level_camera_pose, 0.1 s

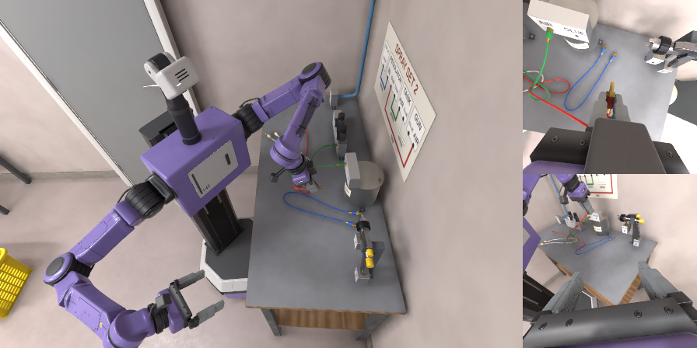R -234 750 221, 73 42 54, 61 -5 -79, 94. L 83 792 566, 41 91 0, -1 0 -100, 15. Base. Camera 1080, -10 77 63, 99 12 0
R441688305573542554561495421094 L521698392541591500499500400015 B500500500

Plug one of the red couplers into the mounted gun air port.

R442687305 L521698392541591499499500400000 B500500477
